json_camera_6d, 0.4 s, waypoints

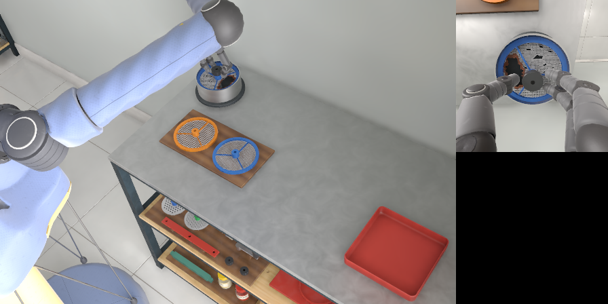R -42 -308 2061, 12 64 76, -71 -47 52, 48, tips 0 -36 176, 15 34 178, -15 34 178. Base. Camera 1458, -12 -65 -75
{"arm": {"position": [-0.042, -0.308, 2.061], "rotation": [-0.690, 0.605, -0.397, -0.713, -0.473, 0.517], "gripper": 0.048, "thumb": [0.000, -0.036, 0.176], "index": [0.015, 0.034, 0.178], "middle": [-0.015, 0.034, 0.178]}, "base": [0.000, 0.000, 0.000]}

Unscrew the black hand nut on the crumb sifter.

{"arm": {"position": [-0.042, -0.308, 2.061], "rotation": [-0.992, 0.098, 0.076, -0.025, -0.758, 0.651], "gripper": 0.048, "thumb": [0.000, -0.036, 0.176], "index": [0.015, 0.034, 0.178], "middle": [-0.015, 0.034, 0.178]}, "base": [0.000, 0.000, 0.000]}
